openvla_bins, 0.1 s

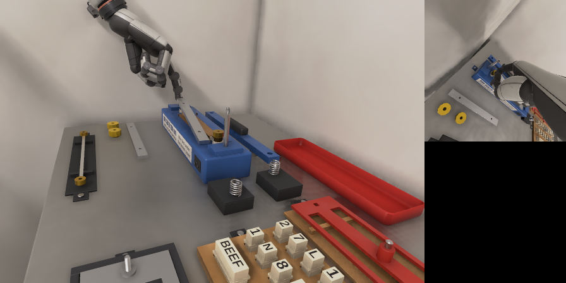R -165 -116 683, -5 98 18, 91 -3 42, 0, tips 47 111 135, 40 157 172, 7 57 90, -14 54 83, -31 53 77. Base. Camera 266, 5 -93 -38

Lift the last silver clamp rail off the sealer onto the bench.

128 128 128 128 128 128 0 128 128 128 128 128 128 128 128 128 128 128 128 128 128 128 128 128 128
